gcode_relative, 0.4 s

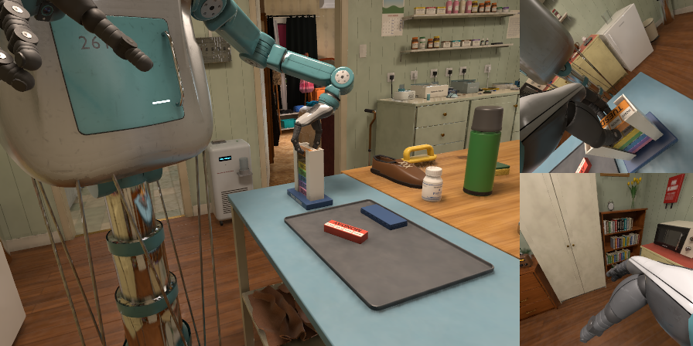R 412 -147 431, 64 29 -71, 42 -91 0, 96, tips 15 -12 123, 21 106 124, 4 106 125. L 87 530 170, -1 -3 -100, 43 90 -3, 31, tips 16 -25 124, 21 -71 125, 4 -71 125. Base. Camera 720 -245 416, -71 64 -30, 68 73 -7

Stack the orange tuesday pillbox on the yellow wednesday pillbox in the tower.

T2 G91 G1 X0.2 Y0.1 Z-19.4 A0.0 B0.0 C0.0 S30.3
T2 M100 (thumb) -1.5 16.0 3.3
T2 M100 (index) -0.1 -11.0 2.2
T2 M100 (middle) -0.4 -5.0 1.1
